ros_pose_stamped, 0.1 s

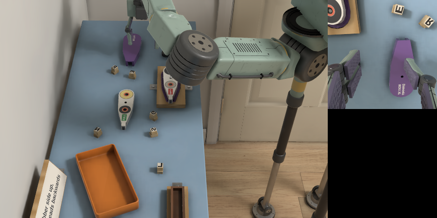R 579 -281 83, 1 -1 -100, 94 -35 1, 66. Camera 858 862 914, -21 -70 -69, -96 28 0
pose: {position: {x: 0.5786, y: -0.2812, z: 0.0833}, orientation: {x: 0.820, y: 0.572, z: 0.001, w: 0.004}}
gripper: {position: 0.0665}

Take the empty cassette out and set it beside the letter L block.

pose: {position: {x: 0.5621, y: -0.2315, z: 0.0832}, orientation: {x: 0.818, y: 0.575, z: -0.003, w: -0.001}}
